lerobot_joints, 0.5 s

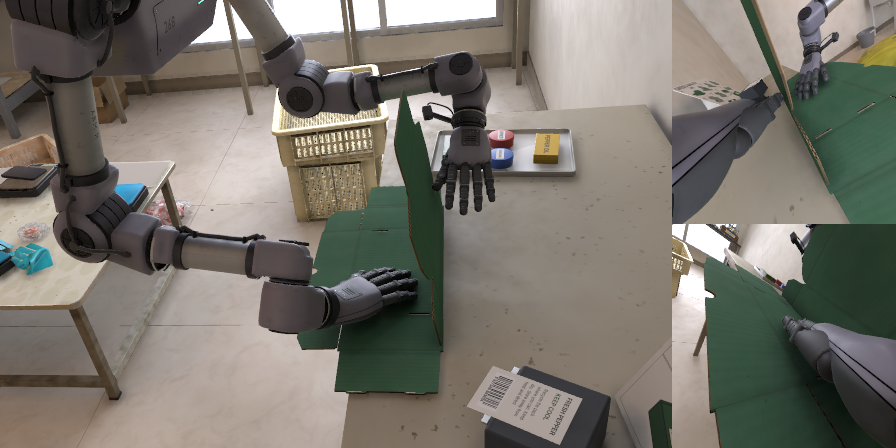R joints -18 0 103 52 -61 -71, 333 -119 756, 13 28 -95, 56 78 30, 32, tips 56 104 75, 30 144 95, 5 156 98, -20 147 94, -44 122 84. L joints 17 3 83 54 -96 -77, 470 137 844, -6 -23 -97, -9 97 -23, 29, tips 53 -105 74, 30 -144 96, 5 -154 102, -20 -144 98, -44 -120 88. Torso joints 532. Base. Camera 574 -929 1512, -26 80 -54, 96 23 -13
{"right_j1.pos": -18.3, "right_j2.pos": 0.4, "right_j3.pos": 102.7, "right_j4.pos": 52.3, "right_j5.pos": -60.6, "right_j6.pos": -70.7, "right_grip.pos": 33, "right_thumb_x.pos": 55.8, "right_thumb_y.pos": 103.6, "right_thumb_z.pos": 74.6, "right_index_x.pos": 30.4, "right_index_y.pos": 144.1, "right_index_z.pos": 95.5, "right_middle_x.pos": 5.0, "right_middle_y.pos": 156.1, "right_middle_z.pos": 98.5, "right_ring_x.pos": -20.4, "right_ring_y.pos": 147.2, "right_ring_z.pos": 94.3, "right_little_x.pos": -44.3, "right_little_y.pos": 122.0, "right_little_z.pos": 84.5, "left_j1.pos": 16.8, "left_j2.pos": 2.9, "left_j3.pos": 82.6, "left_j4.pos": 53.6, "left_j5.pos": -96.1, "left_j6.pos": -76.7, "left_grip.pos": 30, "left_thumb_x.pos": 52.8, "left_thumb_y.pos": -105.1, "left_thumb_z.pos": 74.4, "left_index_x.pos": 30.3, "left_index_y.pos": -143.5, "left_index_z.pos": 96.4, "left_middle_x.pos": 5.0, "left_middle_y.pos": -153.8, "left_middle_z.pos": 101.9, "left_ring_x.pos": -20.1, "left_ring_y.pos": -144.4, "left_ring_z.pos": 97.8, "left_little_x.pos": -43.9, "left_little_y.pos": -120.3, "left_little_z.pos": 87.8, "t1.pos": 532.3, "forward.pos": 0.0, "left.pos": 0.0, "turn_left.pos": 0.0}

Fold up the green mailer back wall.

{"right_j1.pos": -17.7, "right_j2.pos": -1.0, "right_j3.pos": 101.6, "right_j4.pos": 46.3, "right_j5.pos": -62.4, "right_j6.pos": -67.1, "right_grip.pos": 16, "right_thumb_x.pos": 56.6, "right_thumb_y.pos": 103.2, "right_thumb_z.pos": 74.5, "right_index_x.pos": 29.4, "right_index_y.pos": 136.1, "right_index_z.pos": 104.6, "right_middle_x.pos": 5.0, "right_middle_y.pos": 135.4, "right_middle_z.pos": 117.3, "right_ring_x.pos": -18.4, "right_ring_y.pos": 130.4, "right_ring_z.pos": 110.7, "right_little_x.pos": -43.3, "right_little_y.pos": 120.1, "right_little_z.pos": 87.8, "left_j1.pos": 9.2, "left_j2.pos": -5.0, "left_j3.pos": 94.3, "left_j4.pos": 33.0, "left_j5.pos": -106.0, "left_j6.pos": -73.8, "left_grip.pos": 32, "left_thumb_x.pos": 59.4, "left_thumb_y.pos": -102.8, "left_thumb_z.pos": 73.4, "left_index_x.pos": 30.3, "left_index_y.pos": -143.5, "left_index_z.pos": 96.2, "left_middle_x.pos": 5.0, "left_middle_y.pos": -153.2, "left_middle_z.pos": 102.0, "left_ring_x.pos": -20.1, "left_ring_y.pos": -144.5, "left_ring_z.pos": 97.3, "left_little_x.pos": -44.6, "left_little_y.pos": -122.2, "left_little_z.pos": 85.1, "t1.pos": 531.1, "forward.pos": -0.1, "left.pos": 0.0, "turn_left.pos": 0.0}
